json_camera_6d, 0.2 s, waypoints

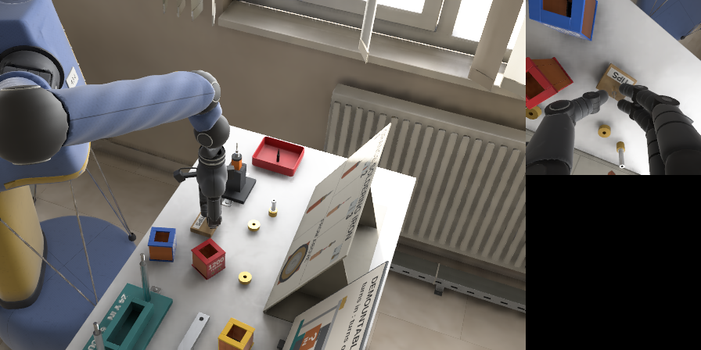R -122 97 1546, -5 73 69, -15 -68 71, 16, tips 0 -20 176, 15 19 178, -15 18 178. Camera 1182, 5 -73 -69
{"arm": {"position": [-0.122, 0.097, 1.546], "rotation": [-0.987, 0.064, -0.145, -0.149, -0.684, 0.714], "gripper": 0.016, "thumb": [0.000, -0.020, 0.176], "index": [0.015, 0.019, 0.178], "middle": [-0.015, 0.018, 0.178]}}

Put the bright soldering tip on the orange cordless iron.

{"arm": {"position": [-0.122, 0.097, 1.546], "rotation": [-0.987, 0.063, -0.145, -0.149, -0.684, 0.714], "gripper": 0.007, "thumb": [0.000, -0.016, 0.176], "index": [0.015, 0.014, 0.178], "middle": [-0.015, 0.014, 0.178]}}
